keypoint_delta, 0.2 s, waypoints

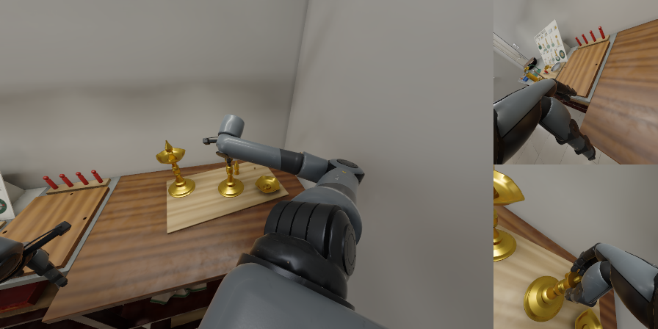R -81 427 591, 1 100 0, -17 0 99, 32, tips 17 22 124, 26 70 124, 6 71 125, -13 41 58. L -496 461 164, 0 100 0, 91 0 -42, 96, tips 17 13 122, 29 -106 123, 6 -107 125, -18 -107 121. Base. Head -65 38. Camera 619, 0 61 79, 100 0 0

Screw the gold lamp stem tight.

R502501500530499502471500498t500494499i501506500m500506500r500500503 L500499500 B500500500
